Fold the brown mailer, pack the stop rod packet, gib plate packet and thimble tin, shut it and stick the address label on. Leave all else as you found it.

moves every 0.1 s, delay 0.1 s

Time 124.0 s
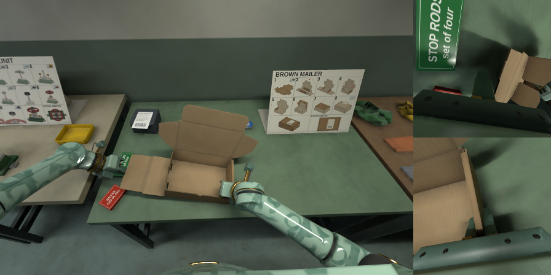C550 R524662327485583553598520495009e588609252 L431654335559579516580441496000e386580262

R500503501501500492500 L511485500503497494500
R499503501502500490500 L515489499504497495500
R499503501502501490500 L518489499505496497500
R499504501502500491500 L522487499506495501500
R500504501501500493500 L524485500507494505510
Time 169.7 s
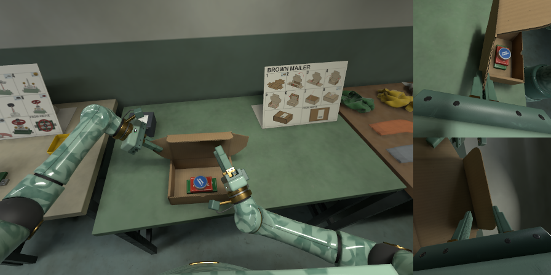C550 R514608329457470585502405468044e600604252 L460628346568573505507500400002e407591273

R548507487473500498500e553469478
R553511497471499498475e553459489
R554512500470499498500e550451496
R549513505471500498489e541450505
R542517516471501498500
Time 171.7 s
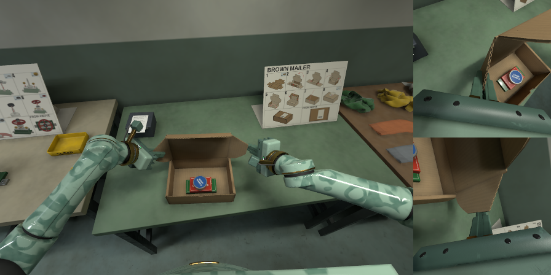C550 R538624346461549578495415552000e620581267 L463627340538572558583501445003e410606247

R477501484497495504500 L515503494498460500500
R474501488494491506500 L516503496498460500500
R472501494492487509500 L515503498498460500500
R477503495492487509500 L512504496503469499500
R488505491493491506500 L507507492510484500500
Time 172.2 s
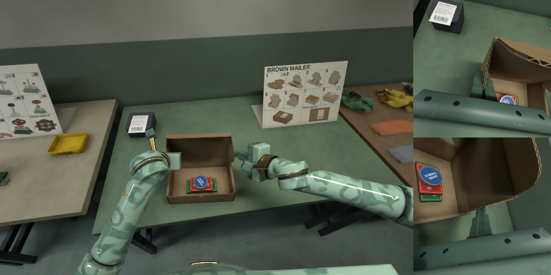C550 R526625340444552565495420560000e618580271 L469628338490570571599500514003e444614239

R497508486494495503500 L503510488516496500500
R499510483495496503500 L500512486521502502500
R500514483495497503500 L499515486524504504500e461497474
R500517484493497502500 L498516486526505505500
R500519485493498501500 L498518487526506506500
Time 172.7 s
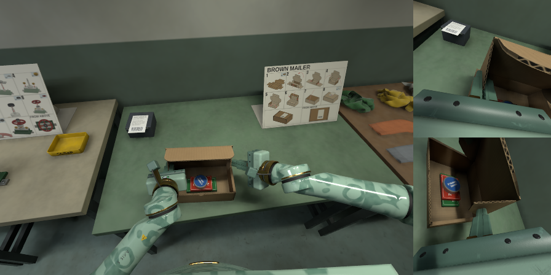C550 R525632332437555554495427568000e620578270 L469633331490535593599497512003e429614225

R500519487494498501500 L499518489525505506500
R500515491496498501500 L501514491519504505500
R500507496 L502508495509502503500
hold
hold
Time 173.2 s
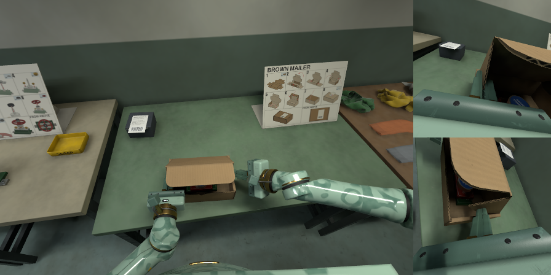C550 R526638328435558550494431572000e620579269 L469639327494508599600501506002e426613222

hold
R518486500496501499510
R533472500491501497530
R529463498485502495500
R516460495479503493522
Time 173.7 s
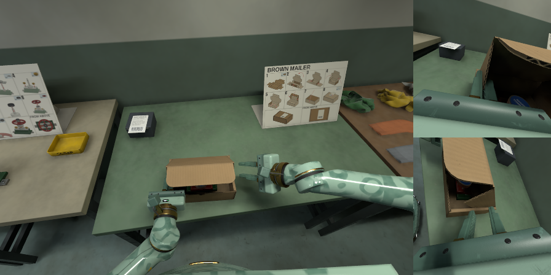C550 R535628328438565544493440580030e627564272 L469639328494508599600501506002e426613223

R505456492474503491500e501447526
R497455489471503490508 L500501500
R481465488473502490500
R461483490477501491507
R448497492480500492500
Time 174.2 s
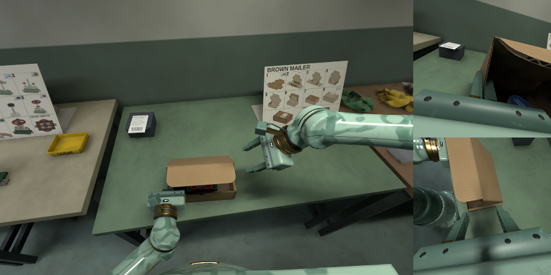C550 R528610323452587511492483598066e618544290 L469639328494508599600501506002e426613223

R444502492482500492505
R446503492484500493500
R448505493486500494500
R457510495490500496500e450503521
R468517496494500498500
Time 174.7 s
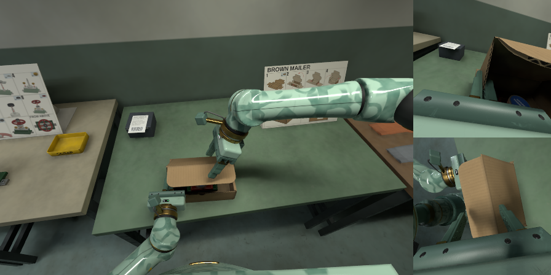C550 R501613319463592486492512599071e588544309 L470638327494508599600501506002e427613223

R477521498
R481523498 L500501500499500500518
R487517499
R494508499
hold
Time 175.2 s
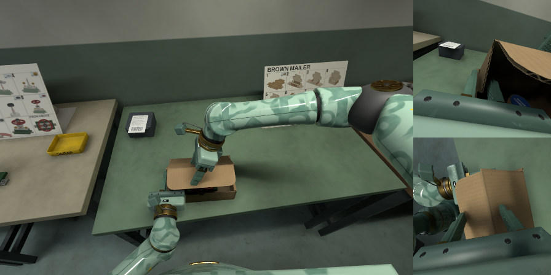C550 R492622319464592484492514599071e578550311 L469639327494509599600501506020e426613222

R500501500
L500499492
L501498481
L502497470
L502496463
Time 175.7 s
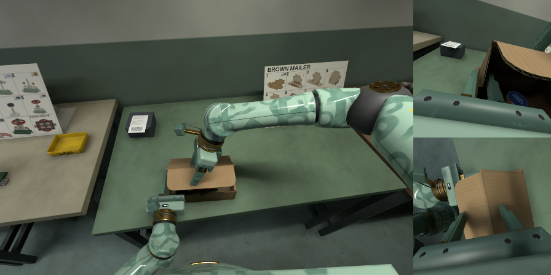C550 R492622319464592484492514599071e578550311 L470638320494510599600501506020e425612217

L491495467
L474492478e472487484
L460489489
L454488495501500500514
L463492506496506505500
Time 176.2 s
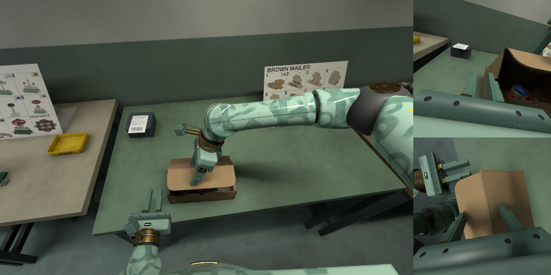C550 R492623319464592484492514599071e579550311 L456634309495509599600501505033e411605208

L478497522489516512516
L489501531485523516500e448475541
L493502532484526518515e446467554
L493503530483526518500e452459561
L492503530483526518509
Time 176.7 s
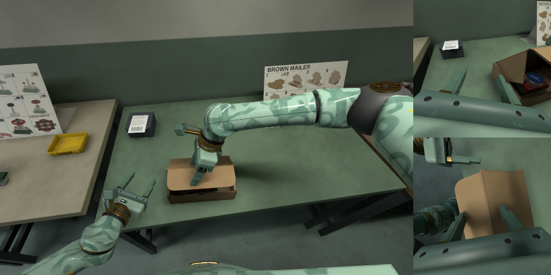C550 R492622319464592484492514599071e579550311 L449634323527537589590524463064e385589229

L496504531483525517500e475456563
L503507534484523516500e491464564
L511508536485521515505e504471565
L517509539486521515500e516473570
L521509540487521514504e527469573
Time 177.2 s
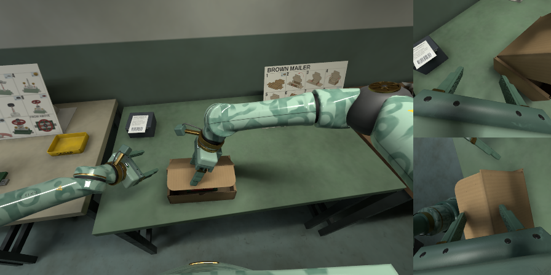C550 R492622319464592484492514599071e579550311 L452639342543568560558530424078e381572263

L521508540487520513500e537463573
L518506539488518513505e544469563
L517506539489517514500e551485550
L518507538488517513500
L524507533489516511503
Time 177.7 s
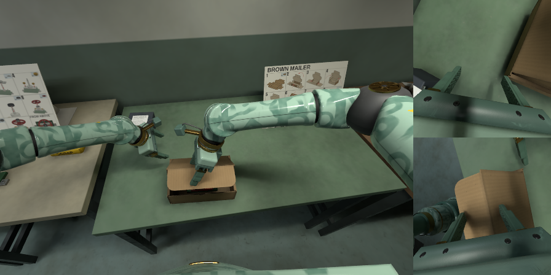C550 R492622319464592484492514599071e579550311 L461644363539587529523522405087e406562294

L533509524491513508500
L539512513494509506500
L545514500497504504500
L541513490499501502500
L525508483
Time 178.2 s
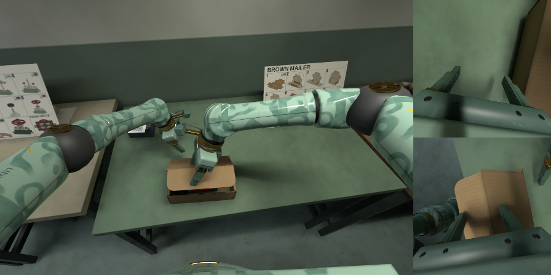C550 R492622319464592484492514599071e578550311 L481650369534593515506513401090e437568301

L509503482e482495500
L500501488e485494501
hold
L500500499
hold
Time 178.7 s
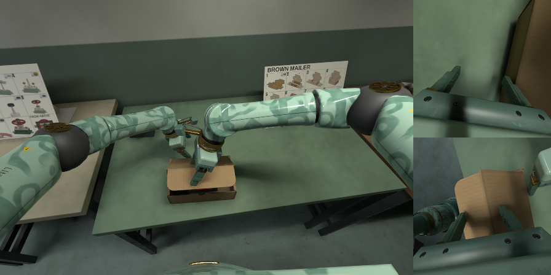C550 R492622319464592484492514599071e578550311 L483651364534593515507513401090e432566301

R500502500503500500495 L499499499
R500506501510500500500 L498499498500498500500
R500509502515499501490 L497499497500497500500
R500509503517498501500 L498500496
R500510503518498501494 L499500497
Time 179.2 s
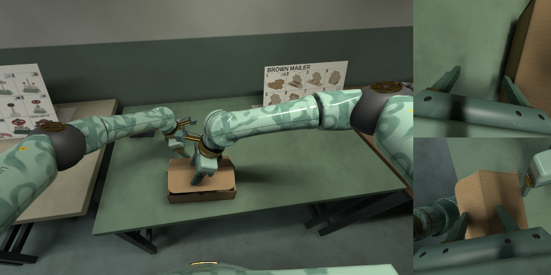C550 R492625320463593501491495599060e580550310 L483651363533593516509513401090e430566301

R500509503519499502500 L500500498
R500509503519500502493
R500508503519500502500
R500509503518500502490
R500510502518500502493
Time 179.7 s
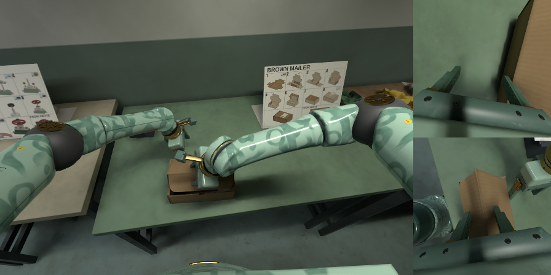C550 R492630321459586531490462592040e581558308 L483651363533593516509513401090e430565301

R500512501518500501497
R500513498516500501500
R500514495509500501494
R501516491499501500500e497509497
R501516489488501498507
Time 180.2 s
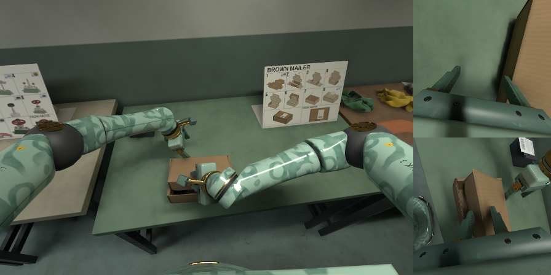C550 R492636318457578547491445583035e581569304 L483651362533593515509513401090e430565301

R501512489480500497500
R501507491477500498517
R500506490478500498500
R500509490483500498508
R500515490495500499500
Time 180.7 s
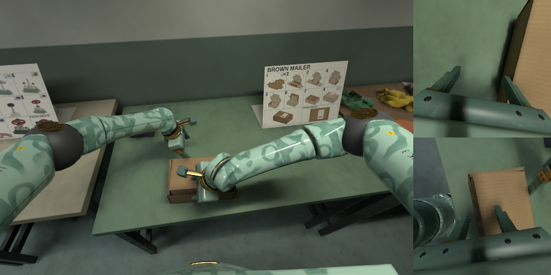C550 R492642313461591517490478597062e579562308 L483651362533593515509513401090e430565301

R501518492503500501500
R501517494
R500513498
R500507499
R500498499 L499495502
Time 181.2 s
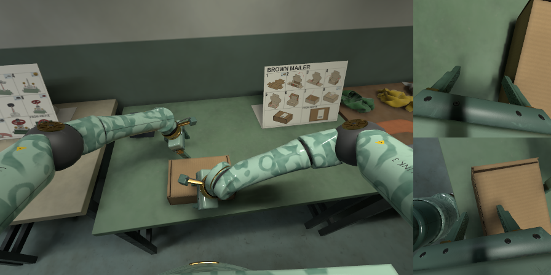C550 R492648311460590520490475596062e579568305 L483651362533593516509513401090e430565301

R500488499500500499500 L499482507
R502476499 L496468509
R508465496e511474507 L489457505
R511466494 L485459500
R507480495 L490476499
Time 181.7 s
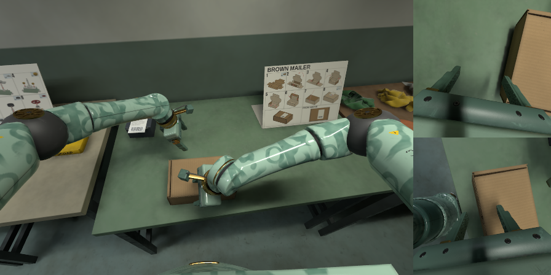C550 R495636310461590520490475596061e583559308 L479635365533593516509514401090e422556302

L497493499
hold
hold
hold
R511499511 L477500506511497505482
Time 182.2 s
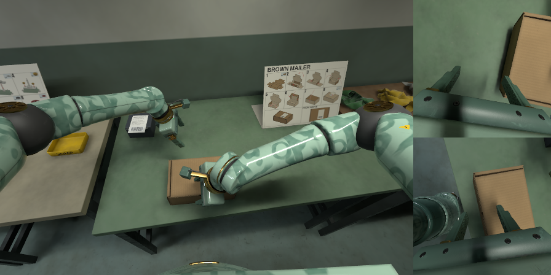C550 R495634309461590519490475596061e583558308 L478633365533593516509513401090e421555302

R522499522 L454501511522493509464e464482491
R526499526 L446504509526493510500e460485487
R525500525 L449507504525494510482e464501483
R526500526 L451511501526493510500
R527499527 L453513500527493510500
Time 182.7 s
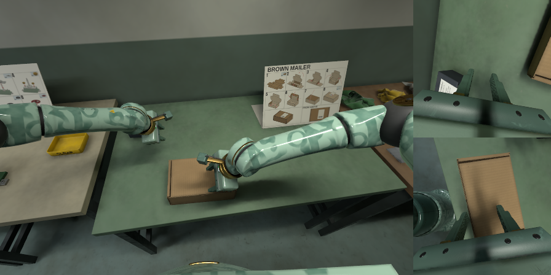C550 R508634322461590520490475596061e594552305 L452636368513581557515555418036e402553294

R526499526 L455514500527493510500
R526499527500500500500 L456515501528492511500
R526500527 L459514503528492511500
R527500527 L462513505528492511500
R527500527 L466510510527492511500e518537487
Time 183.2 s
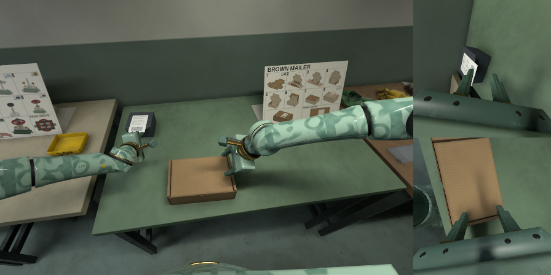C550 R522634337461590519490475596061e601547303 L430644369491546589510589455036e396575279

R525499526 L472508513526493511500e529533495
R516499517 L483504510518495507500
R506500506
L498499500
hold
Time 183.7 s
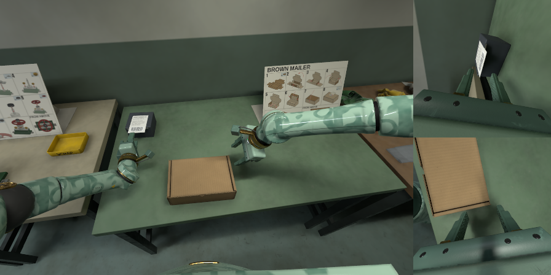C550 R529634344461590519490475596061e603546302 L422647373481521596503598479036e404584278

L500500501500500501497
L499503514
L498506527
L498504531
L499500527500500500500
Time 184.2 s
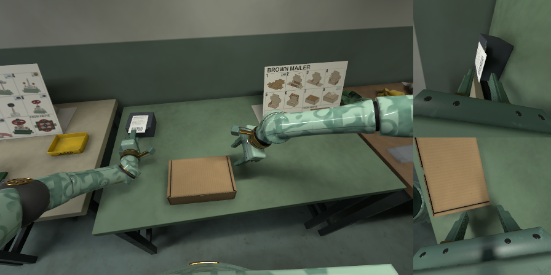C550 R529634344461590519490475596061e603546302 L422649382481521596502598479033e414586282

L499499515
R500499499
L500499500
L500499500500500500467
hold
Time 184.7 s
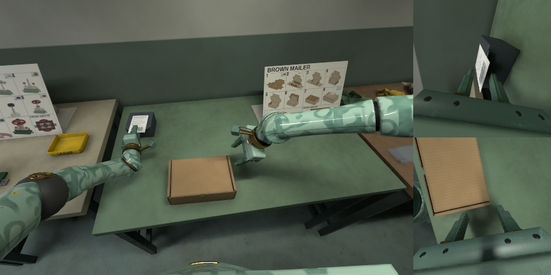C550 R529634344461590519490475596061e603546302 L421649386481521596502598479022e418586285

hold
hold
hold
hold
L500488496
L500474490
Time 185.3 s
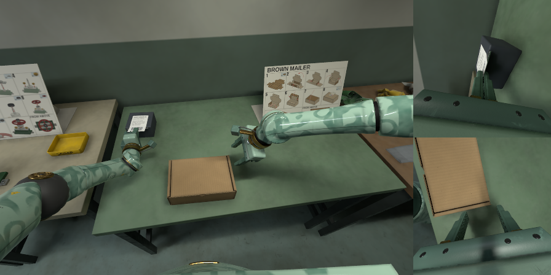C550 R529634344461590519490475596061e603546302 L421648386481520596502598480000e415585284

L501463481e453478491
L506464473
L519474467
L532483464500500500500
L542492463
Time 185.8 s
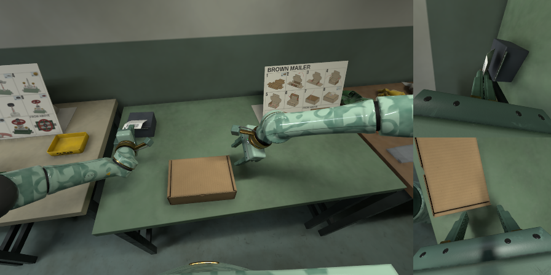C550 R529634344461590519490475596061e603546302 L427632373481521596502598479000e398579277

L546496464e509515494
L548498465e515517496
L547499465500499500500e518520495
L548499465
L547498465
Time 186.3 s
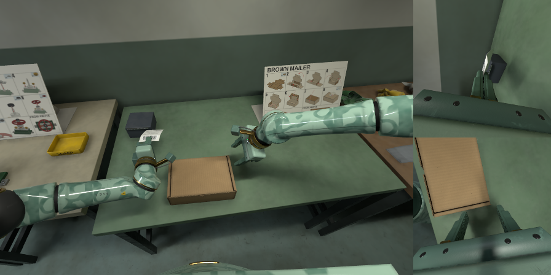C550 R529634344461590519490475596061e603546302 L451630355481521596502598479000e405589274

L547498465
L547499465e531523491
L547499466e534522491
L547498466e536522488
L547498465e539521485
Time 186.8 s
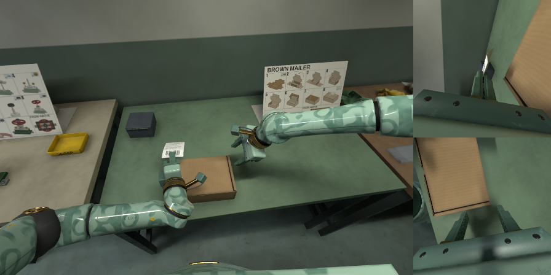C550 R529634344461590519490475596061e603546302 L476629337480521596502598479000e421601268

L545499466e540518484
L537507472e535514486
L527513480500500500500
L514510490
L505504496500500500500
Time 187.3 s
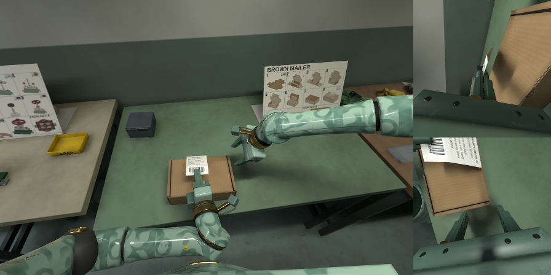C550 R529634344461590519490475596061e603546302 L496633322480521596502598479000e437608262

hold
hold
R479501501491500494470 L500507500
R457502502482500488460 L500514500
R445502501479500486463 L498516499
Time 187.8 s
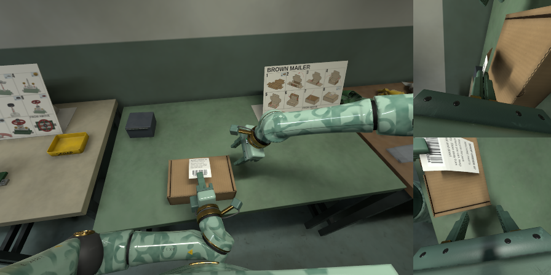C550 R523634345466593512489484598028e590546308 L496635322479521596502598479000e437608261

R445505497481501488479 L498514497
R451514491487501493500e433517507 L501512494
R458523488494500497500e448520499 L502509494
R474524492 L501506496
R491519497 L500504498
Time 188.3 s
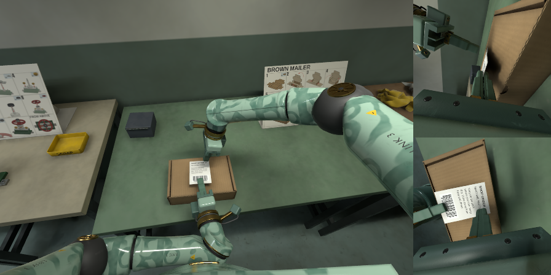C550 R498642341480597487489510599000e559555311 L496642320480521596502598479000e440609259

R500513501
R502509501 L500500500500500500513
R501507501 L500497499
L500495498
L501496493
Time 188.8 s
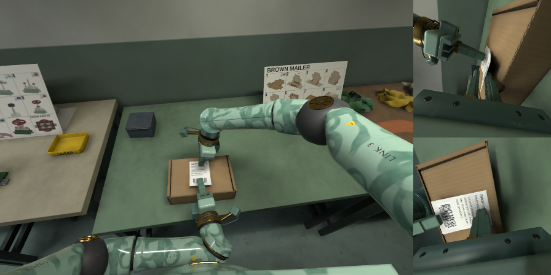C550 R497646342480597488489510599000e558557311 L496642320480521596502598479013e439609259

R501506500 L502498486500500500503
L502498478e500505489
R501506500 L502499475500500500506
L502502476
L500506480500500500508
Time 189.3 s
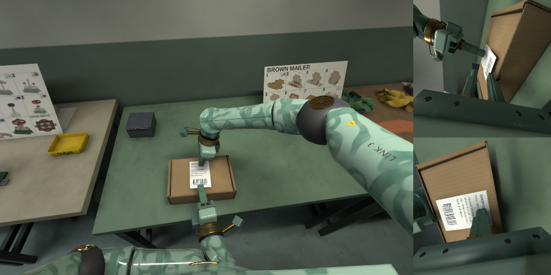C550 R497646342480597488489510599000e558557311 L497641310480521596502598479022e439611253

L488515491
L476524501
L480517508
L491506510
L498501508
